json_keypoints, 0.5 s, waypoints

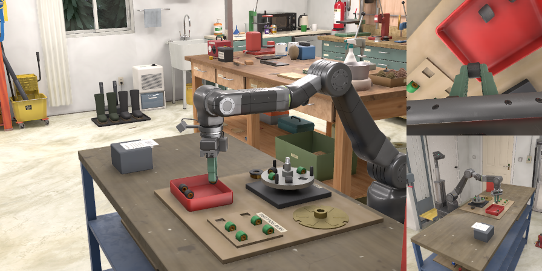R 704 12 1184, -1 0 -100, -51 -86 0, 19. Base. Camera 1196 1336 1705, -32 -91 -27, -94 34 -3
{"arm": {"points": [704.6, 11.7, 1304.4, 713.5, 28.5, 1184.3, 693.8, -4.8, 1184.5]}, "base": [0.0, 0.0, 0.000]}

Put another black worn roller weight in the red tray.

{"arm": {"points": [755.3, 1.3, 1256.4, 760.1, 10.1, 1136.4, 751.5, -8.0, 1136.4]}, "base": [-0.2, 0.2, 0.000]}
